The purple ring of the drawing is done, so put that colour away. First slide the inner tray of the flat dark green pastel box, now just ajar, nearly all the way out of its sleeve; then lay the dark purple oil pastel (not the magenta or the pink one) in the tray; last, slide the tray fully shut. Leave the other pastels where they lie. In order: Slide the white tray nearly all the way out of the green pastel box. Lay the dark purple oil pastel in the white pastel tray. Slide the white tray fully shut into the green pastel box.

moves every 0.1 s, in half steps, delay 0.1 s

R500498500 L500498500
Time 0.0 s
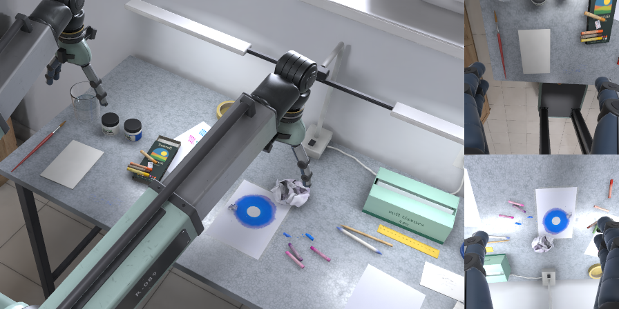C546 R540716451500600500412500547126t500425646i512574647m488574647e525663432 L427727513500600500588500453126t500575645i512426647m488426647e418672491

R500504500 L500504500
R500518500e500520500 L500518500e500518500
R500538500e500538500 L500536500e500538500
R500554498e500556500 L500554498e500556500
R500560500e500560498 L500560498e500560498
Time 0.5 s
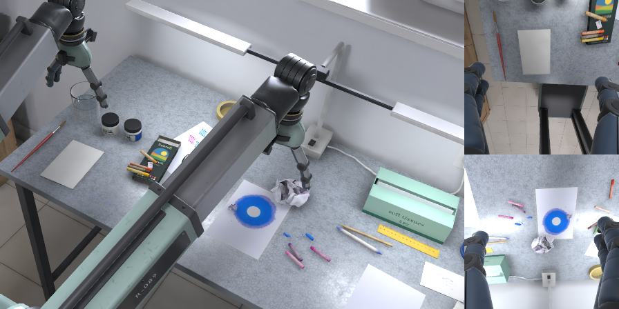C546 R540718451500600500412500547126t500425646i512574647m488574647e525665432 L427730514500600500588500453126t500575645i512426647m488426647e418675491

R500560500e500562500 L500562500e500562498
R500554500e500556500 L500554500e500556500
R498536500e500540500 L500538500e500540500
hold
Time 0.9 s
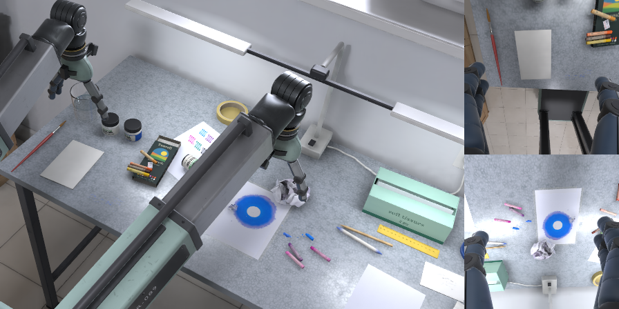C546 R540728451500600500412500547126t500425646i512574647m488574647e525675432 L427740513500600500588500453126t500575645i512426647m488426647e418685491

hold
hold
hold
hold
R500500498
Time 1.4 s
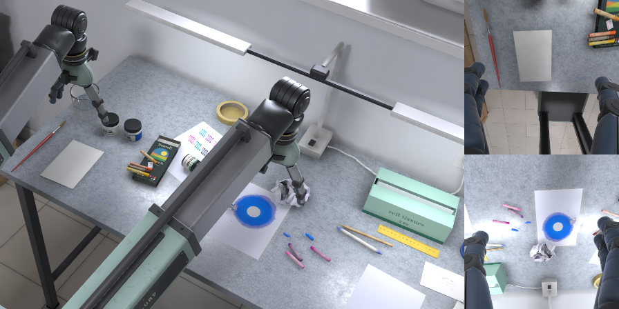C546 R540730451500600500412500547126t500425646i512574647m488574647e525678432 L427742513500600500588500453126t500575645i512426647m488426647e418687491

hold
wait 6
R491504507498506502500t500511500i500488500m500488500 L509500507502506500500
R479510514499512506500t500512500 L520504514506516499500
R461520528495522511500t500511499i500490499m500490499 L537508526512528499500
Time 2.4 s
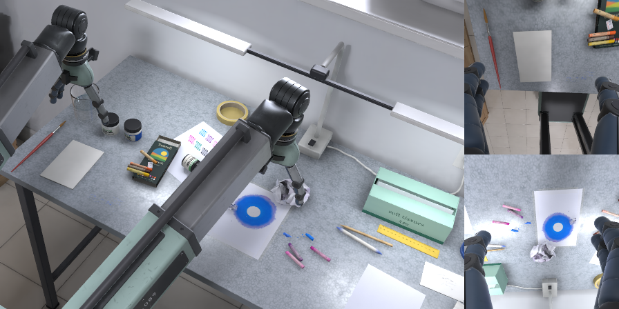C546 R539731451499600500413500549118t500432646i512566647m488566647e525678432 L428742514500600501587500451126t500575645i512426647m488426647e419687491

R448528538494530515500t500507499i500490499m500490499 L548512535516536498500
R435536549492538519500t500506500i500489500m500489500 L559514542518542498500
R425542554492542521500t500506500i500488500m500488500 L563514545518546498500
R422544557492544523500t500506500i500488498m500488498 L563514545520546498500
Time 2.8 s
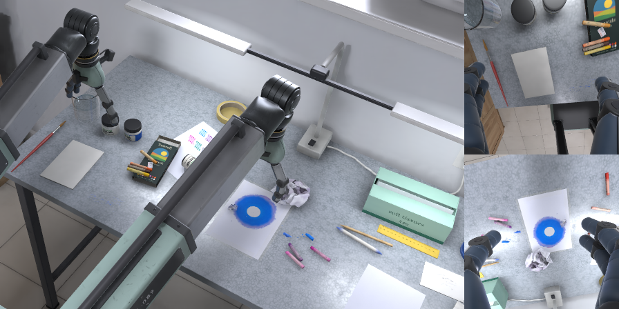C546 R530737458490599497424494565092t500443646i512551647m488551647e522683441 L437745521502600509574505433126t500575645i512426647m488426647e426690493

R420544557492546523500t500507500i500488494m500488494 L563514545520548498500
R420544557492546523500t500508500i500487488m500487488 L563514545520548496500
R420544557492546523500t500509499i500487486m500487486 L563516545520548496500
R420544557490546523500t500509495i500489490m500489490 L563516545520546496500
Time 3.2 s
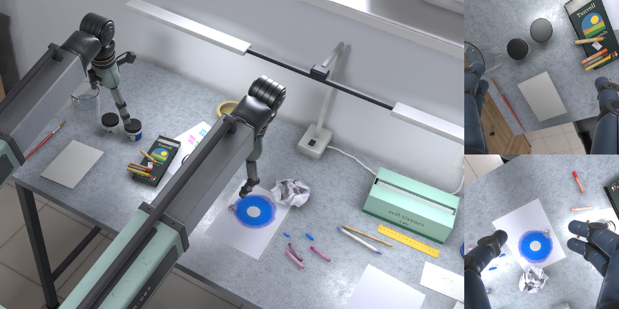C546 R518743466478598497441490580068t500451646i512536638m488536638e519688447 L446747527506598517557511418126t500575645i512426647m488426647e430691494

R420544555490546523500t500509491i500490495m500490495 L563516545520546498500
R420544555490546523500t500510488i500490499m500490499 L563514545520546498500
R420544555492546523500t500512489i500488500m500488500 L564514547520548498500
R420546555492546523500t500510493i500495500m500495500 L563514545520548496500
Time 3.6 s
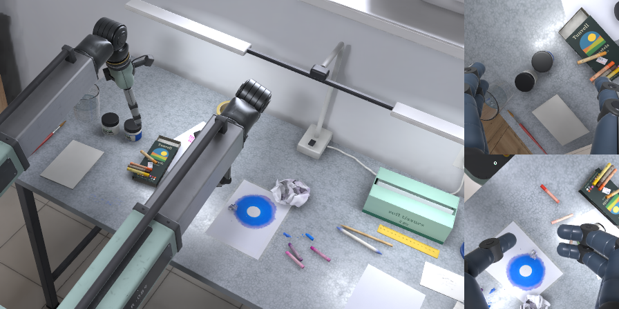C546 R503751477464593499468488594038t500466633i512521631m488521631e513698455 L458750536514596526531520407126t500575645i512426647m488426647e437696498

R420544555492546523500t500507497i500495500m500495500 L563514545522548496500
R420546555492546523500t500505499 L563516545522546496500
R420544555492546523500t500505500 L561518544520546498500
R421548553492546523500t500508500 L559520542520546498500
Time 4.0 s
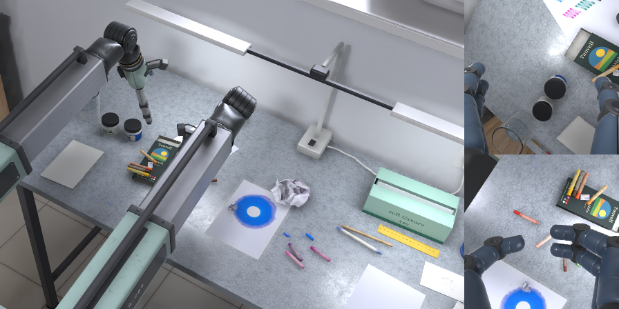C546 R492758485455589505491490599026t500474630i512517631m488517631e509705459 L467752542522592531510529405126t500575645i512426647m488426647e441699501

R425550548492544523500 L556524536520546498500
R430554542492542521500t500506500 L555532528518544496500
R435558535494536519500t500501499i500499499m500499499 L555542520518540496500
R443562528496532517500t500504497i500496498m500496498 L554550512514534496500
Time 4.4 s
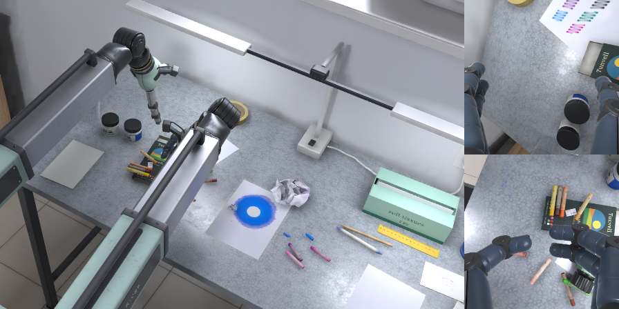C546 R480766493446583513516495599018t500481630i512516631m488516631e503715462 L476757548532589533487539409126t500575645i512426647m488426647e445704506

R450562522498526514500t500501499i500499499m500499499 L549556503512528499500
R462554516497520510500t500504498i500497499m500497499 L538552498510522499500
R473542509499516508500t500500501i500502501m500502501 L528540495508516499500
R484526504498510504500 L516524496
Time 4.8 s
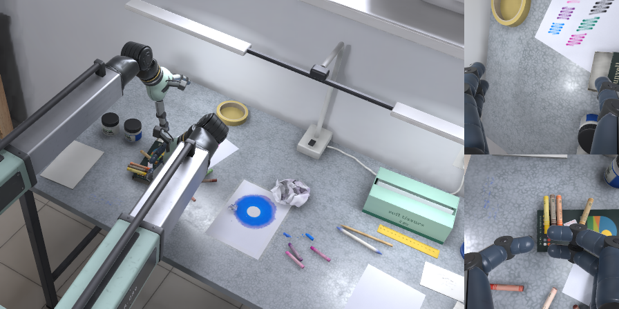C546 R472776497442579519530499595012t500484628i512513629m488513629e498725462 L484765549538586534473545415126t500575645i512426647m488426647e448712507

Rt500499502
R496502500
hold
L500498498
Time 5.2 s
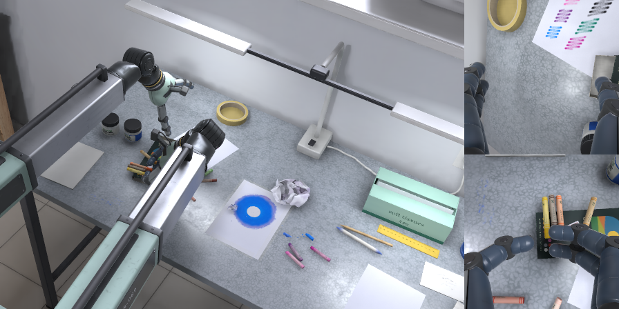C546 R471778497442579520533500594015t500483630i512516630m488516630e497728461 L485768549539586534471546416126t500575645i512426647m488426647e449716506

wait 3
R500496498 L500496498
hold
hold
R500504500 L500506500
R502510500 L500516500
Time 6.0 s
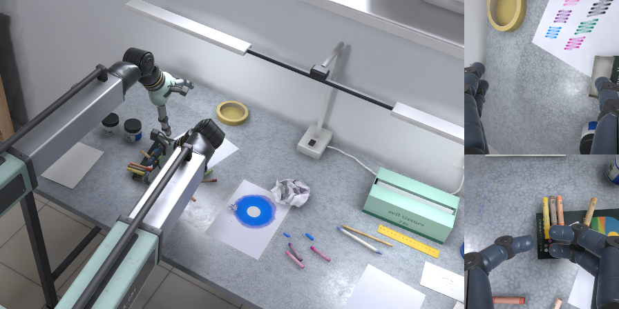C546 R470778497442579520533500594016t500483630i512516630m488516630e497728461 L485767549539586534471546416126t500575645i512426647m488426647e449716506

R502518500500498500500 L500528500
R502522500 L500534500498500500500
R500522500 L500532500
R500520500 L500528500
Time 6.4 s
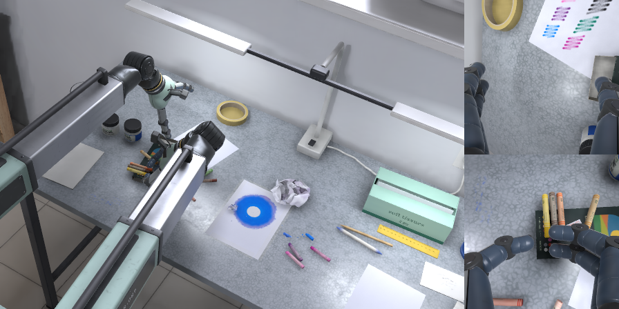C546 R471781497442579520532500595016t500483630i512516630m488516630e497730462 L485771549539586534471546416126t500575645i512426647m488426647e449719506

L502518502
L502508504502500498500
L503500508506500497500
L503494512508500497500
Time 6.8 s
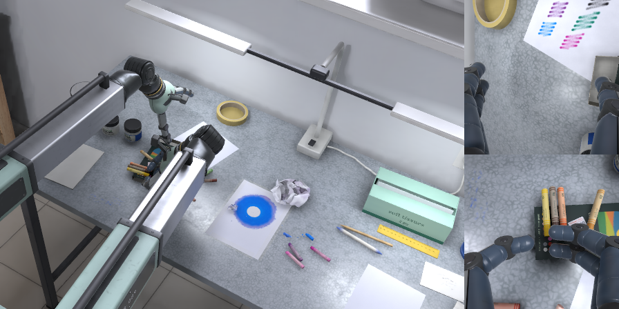C546 R471783497442579520532500595016t500483630i512516630m488516630e497733462 L486775549539586533471545416126t500575645i512426647m488426647e450722507

L506492517512500497500
L508490521515500494500
L509488527519500494500
L511486531523500491500
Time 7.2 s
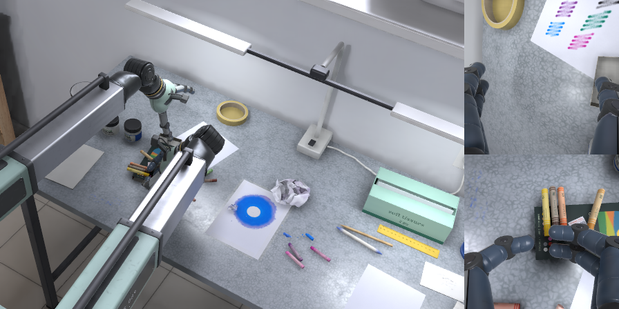C546 R471783497442579520532500595016t500483630i512516630m488516630e497733462 L487774552540583538472550418126t500575645i512426647m488426647e449723507

Rm500501501 L512486537527500491500
L514486539529500491500
L512486539529500491500
R500500500 L512488537527500491500
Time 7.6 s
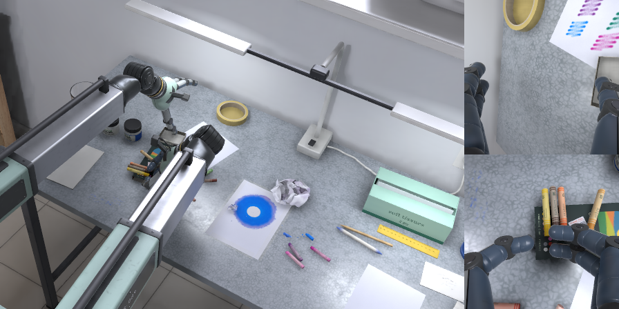C546 R471783497442579520532500595016t500483630i512516630m488516630e497733462 L489772557544576548475562426126t500575645i512426647m488426647e449725506

L510488533525500491500
L509490529521500492500
L509492523517500494500t500499500
L506494517513500494500
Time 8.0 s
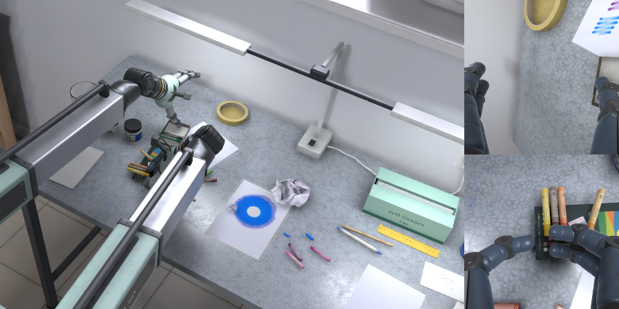C546 R471783497442579520532500595016t500483630i512516630m488516630e497733462 L491770563548566558478573435126t500575645i512426647m488426647e449728506

L505496511510500497500
L503496508508500497500
hold
Lt500500501
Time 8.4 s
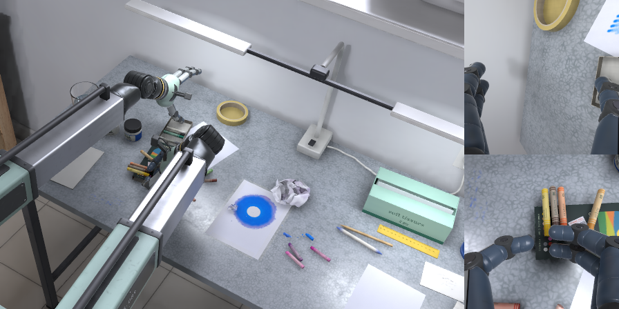C546 R471783497442579520532500595016t500483630i512516630m488516630e497733462 L492770566549561562479577440126t500575645i512426647m488426647e449730506

hold
hold
Rm500501502 L500498500
R500496498 L500494500t500499500
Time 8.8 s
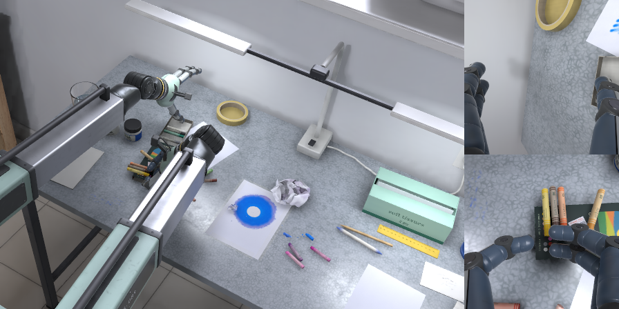C546 R471783497442579520532500595016t500483630i512516630m488516630e497733462 L492770566549560563480578441126t500575646i512426647m488426647e449731506

R504484498 L500486500
R510468495 L500472498
R515444492m500501500 L498454498
R527426487m500500499 L492440499
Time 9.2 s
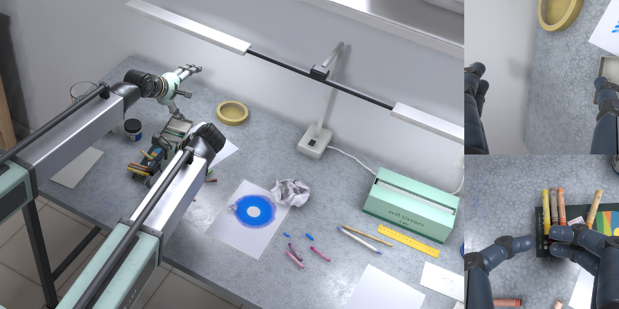C546 R472781497442579520532500595016t500483630i512516630m488517632e498731462 L492767566549560563480578441126t500574646i512426647m488426647e449729506

R544420477498504496500m500499499 L478438504498504498500t500501499
R565428467493510493500 L461444512496506496500
R584448457489518487500 L448460522495508494500t500501500
R599468451484524484500 L442470524495508492500
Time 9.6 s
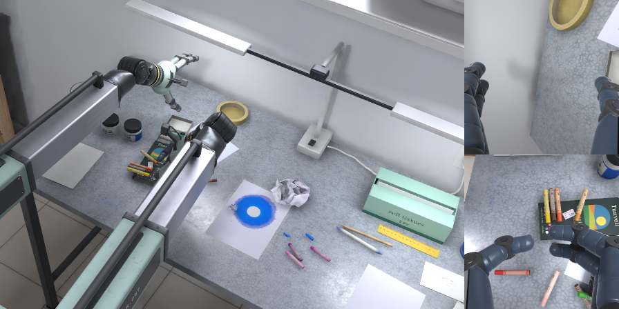C546 R479769493444580520535501594016t500483630i512516630m488516631e502721459 L488758567551561561479578440126t500575645i512426647m488426647e446722507

R613484443482528480500 L448482524495508494500
R622492438481532478500 L462486516
R628496436479532476500 L479492508498504498500
R630496435479534474500
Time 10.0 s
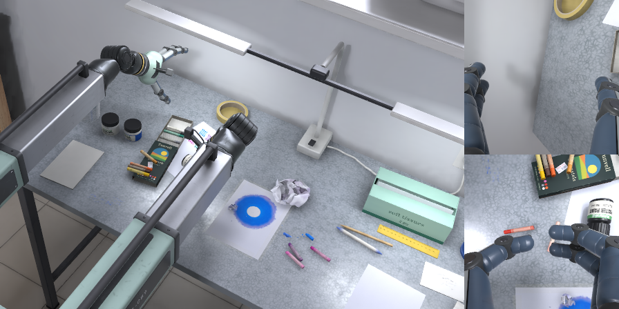C546 R500767483458589520552505586016t500483630i512516630m488516631e513714449 L480755571555560557479577439126t500576646i512426647m488426647e436718513

R630496435479532474500
R630498435479534474500
R630498435479532476500
R630498435479534474500 L500498500
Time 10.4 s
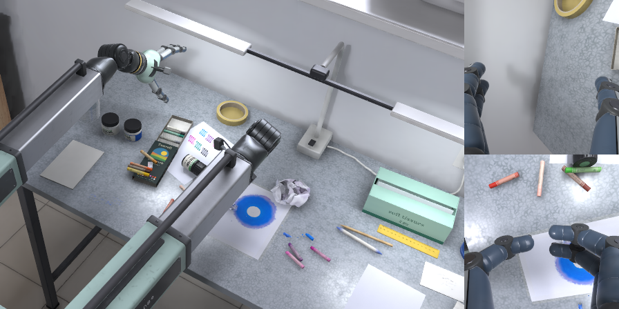C546 R518767474472595516565507575016t500483630i512516630m488516631e520711444 L480755571556560557479577439126t500576646i512426647m488426647e435718513

R630496435479532474500
R626500438479532474500
R620506441481532476500
R609516448484528480500
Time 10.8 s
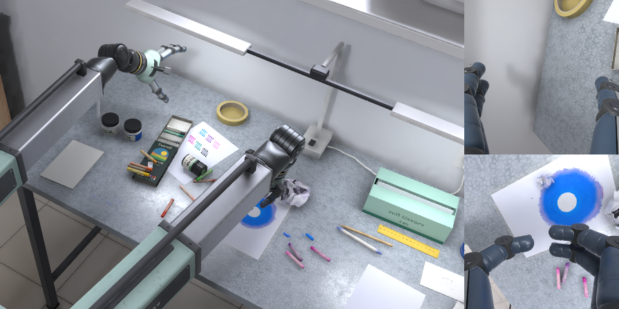C546 R539767464487599509578505562016t500483630i512516630m488516631e530709439 L480755571556560557479577439126t500576646i512426647m488426647e435718513

R593526454486522483500
R582534461491516487500
R569540466493512491500
R559542469495508492500
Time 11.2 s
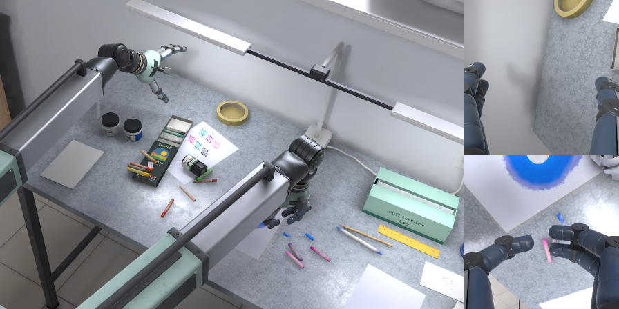C546 R556772456497600502586501551016t500483630i512516630m488516631e541712436 L480755571555560557479577439126t500576646i512426647m488426647e435718513

R546538477495506494500
R532528482495504494500
R519516490
hold
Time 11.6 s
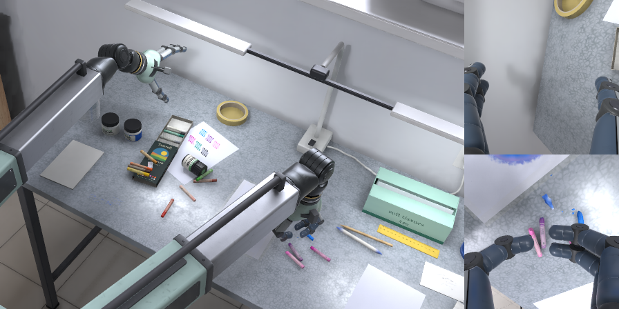C546 R563778452500600500588500548016t500483630i512516630m488516631e545717435 L480755571555560557479577439126t500576646i512426647m488426647e435718513

hold
hold
R498498500
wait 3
R498498500
hold
hold
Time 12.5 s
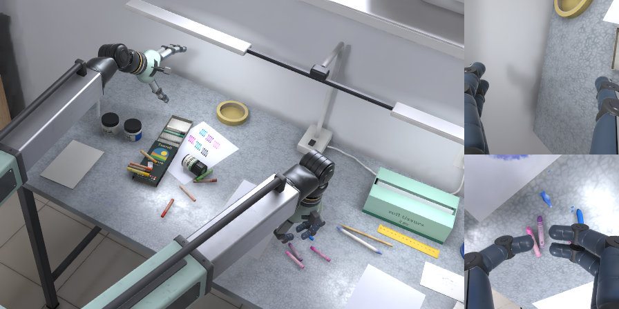C546 R563778452500600500588500548016t500483630i512516630m488516631e545717435 L480755571555560557479577439126t500576646i512426647m488426647e436718513

R498510500
R496522502
R496536502
R496544502502498500500
R496542502
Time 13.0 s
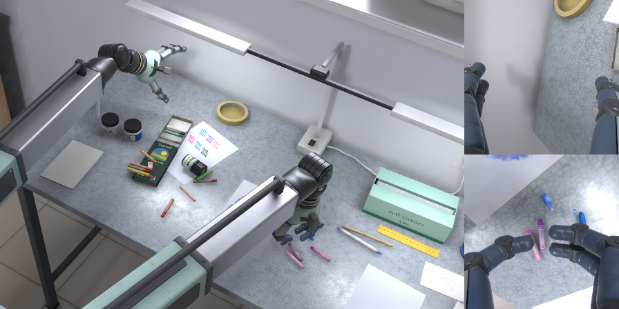C546 R562781453500600500588500548016t500483630i512516630m488516631e545720435 L480755571555560557479577439126t500576646i512426647m488426647e435718513

R498538500
R500528498
R502524496
hold
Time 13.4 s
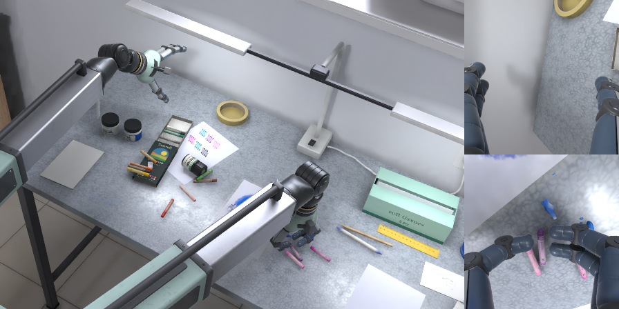C546 R562788453500600500587500549016t500483630i512516630m488516631e544726435 L480755571555560557479577439126t500576646i512426647m488426647e436718513

hold
R500500498
hold
hold
hold
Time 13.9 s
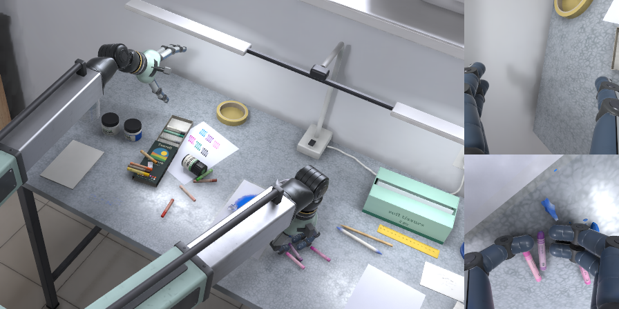C546 R562790452500600500587500549016t500483630i512516630m488516630e545727434 L480755571555560557479577439126t500576646i512426647m488426647e435718513

hold
hold
Rm500500499
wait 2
Rt500505499i500495500m500495500
Rt500505500
hold
R500498498t500503500i500495500m500495500
Rt500503500m500495500
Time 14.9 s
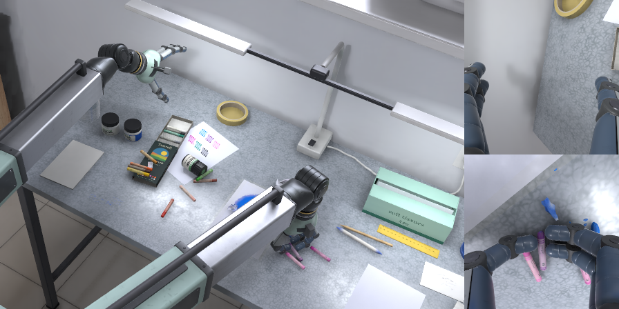C546 R562790452500600500587500549007t500487630i512511630m488511630e545727434 L480755571555560557479577439126t500576646i512426647m488426647e436718513

Rt500499500i500495500m500495500
Rt500500498i500500499m500500499
R500500500t500503497i500499498m500499498
Ri500500499m500500499
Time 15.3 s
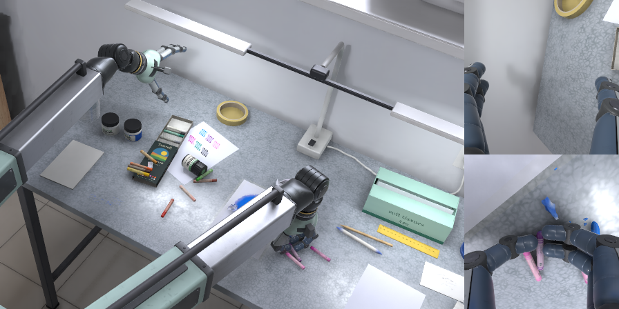C546 R562789452500600500587500549004t500487630i512508631m488508631e545727434 L480755571555560557479577439126t500576646i512426647m488426647e436718513

Ri500498499m500499499
R500498500t500502500m500498500
hold
hold
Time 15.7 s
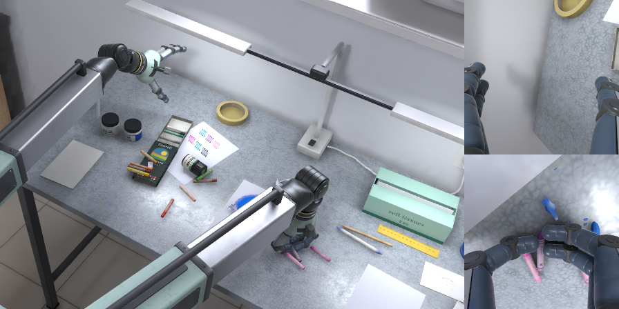C546 R562790452500600500587500549003t500489629i512509630m488508630e545727434 L480755571555560557479577439126t500576646i512426647m488426647e436718513

Rm500498499
hold
R500490500
R498480500
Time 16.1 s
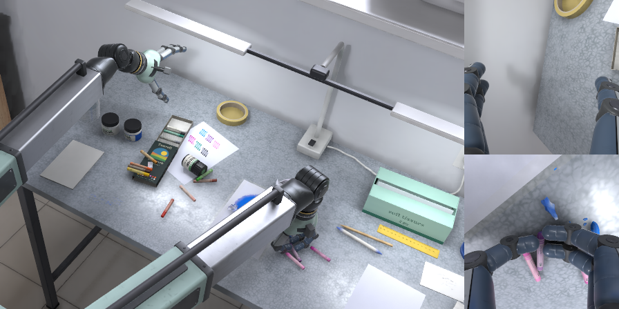C546 R562790452500600500587500549003t500489629i512509630m488508630e545727434 L480755571555560557479577439126t500576646i512426647m488426647e436718513

R498462500
R496444502
R489428509
R482420518
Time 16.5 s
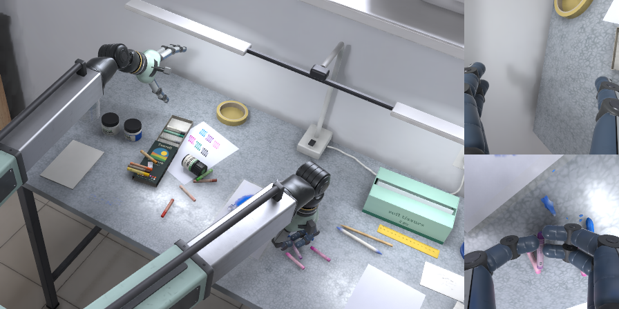C546 R562785452500600500587500549003t500489629i512509630m488508630e544723434 L480755571555560557479577439126t500576646i512426647m488426647e436718513

R465426530504494502500
R452440543510486503500
R436460557517480504500
R425472569519478506500
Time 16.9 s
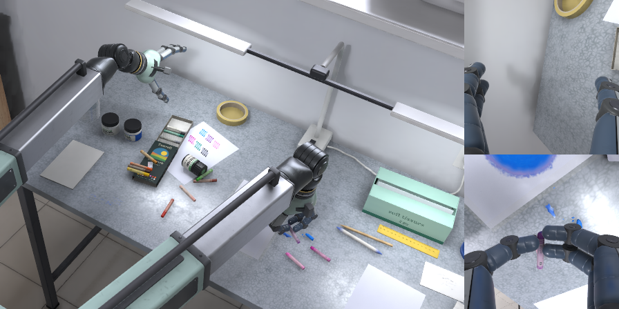C546 R557773458499600503585499552003t500489629i512509630m488508630e539712437 L480755571555560557479577439126t500576646i512426647m488426647e436718513

R412482580521476506500
R405486587523474506500
R398486594525472505500
R396486596525472505500
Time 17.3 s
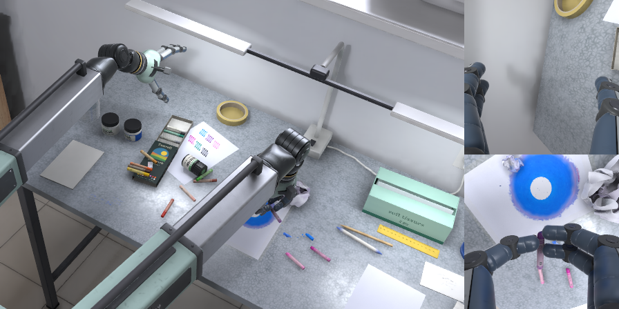C546 R545770469496599513579495561003t500489629i512509630m488508630e532711441 L480755571555560557479577439126t500576646i512426647m488426647e436718513

R394484598525472505500
R394484598525472507500
R394484598527472507500
R394486598527470507500
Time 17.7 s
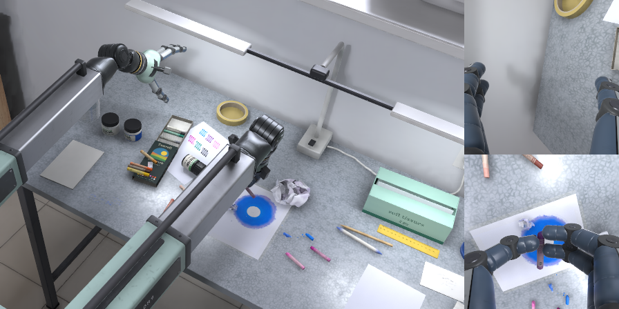C546 R526768487489596526567488573003t500489629i512509630m488508630e518711451 L480755571555560557479577439126t500576646i512426647m488426647e436718513

R394486598527470505500
R394486598525470505500
R394486598525472505500
R396486598525472507500
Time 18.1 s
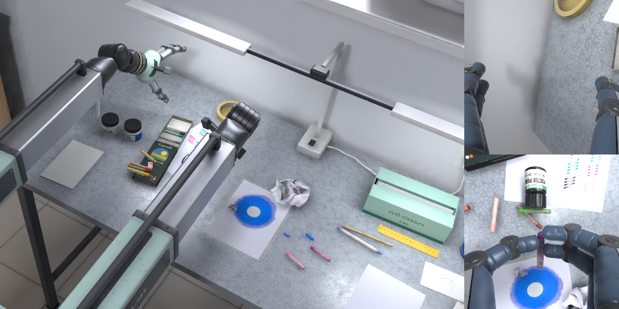C546 R511766501482592536556480580003t500489629i512509630m488508630e511711457 L480755571555560557479577439126t500576646i512426647m488426647e436718513

R398486596525472507500
R401488591525474505500
R409494584523474506500
R416500578523476506500
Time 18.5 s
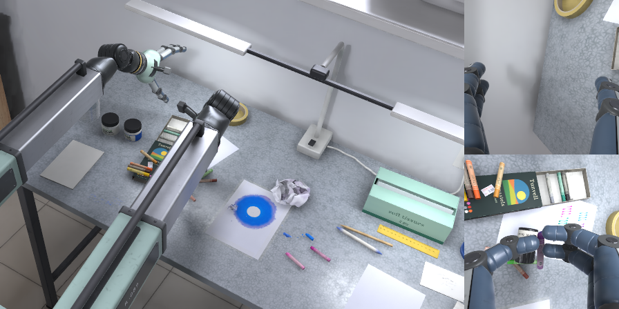C546 R495764517473586544544471585003t500489629i512509630m488508630e502713467 L480755571555560557479577439126t500576646i512426647m488426647e436718513

R429514568519480504500
R442530559517482504500
R455544547512486503500
R466550538512488503500
